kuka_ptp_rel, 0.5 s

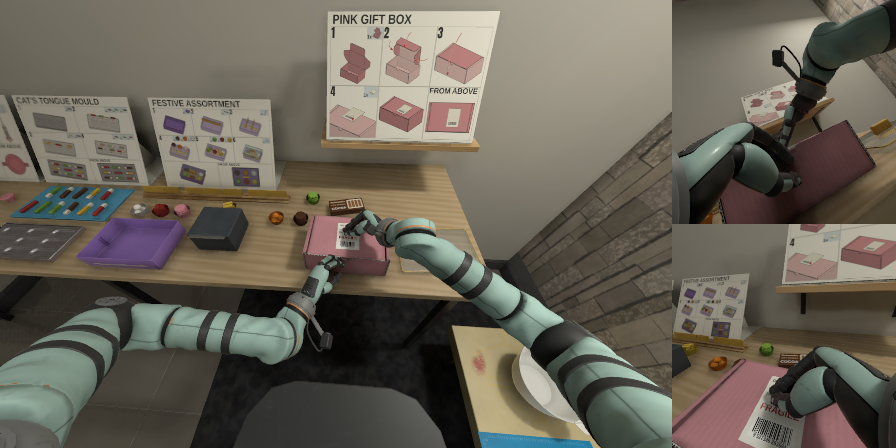R joints 41 32 -41 108 45 -61 99, 519 4 96, 4 73 -68, 100 -5 1, 0, tips 11 33 103, 18 39 104, 3 40 104. L joints 42 43 -84 120 102 76 -80, 420 19 59, 62 -53 -58, -67 3 -74, 12, tips 13 -27 104, 17 -52 105, 3 -51 105. Torso joints 233. Base. Head 4 42. Camera 146 5 558, 65 5 -76, 6 -100 -1

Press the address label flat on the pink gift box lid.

R: PTP_REL {A1 -3.87, A2 0.46, A3 -0.75, A4 7.09, A5 -3.31, A6 -3.87, A7 4.37}
L: GRIP(12.1)
